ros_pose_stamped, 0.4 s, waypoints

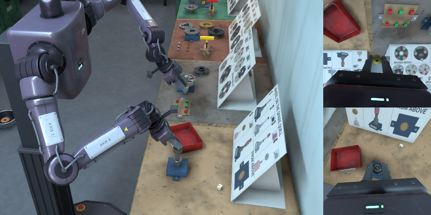R 485 -58 141, 55 22 -81, 37 -93 0, 23. L 484 277 184, 61 8 -79, 1 99 11, 27. Base. Camera 587 -1157 1082, -12 81 -57, 99 13 -1
right_pose: {position: {x: 0.4847, y: -0.0582, z: 0.1406}, orientation: {x: -0.932, y: -0.182, z: -0.307, w: 0.057}}
right_gripper: {position: 0.0228}
left_pose: {position: {x: 0.4842, y: 0.2769, z: 0.1835}, orientation: {x: 0.024, y: 0.946, z: 0.049, w: 0.320}}
left_gripper: {position: 0.0268}
base: {forward: 0.0000, left: 0.0000, turn_left: 0.000}

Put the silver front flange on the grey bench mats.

right_pose: {position: {x: 0.4860, y: -0.0593, z: 0.1469}, orientation: {x: -0.932, y: -0.181, z: -0.308, w: 0.057}}
right_gripper: {position: 0.0001}
left_pose: {position: {x: 0.4840, y: 0.2770, z: 0.1837}, orientation: {x: 0.024, y: 0.946, z: 0.049, w: 0.320}}
left_gripper: {position: 0.0000}
base: {forward: 0.0000, left: -0.0001, turn_left: 0.000}
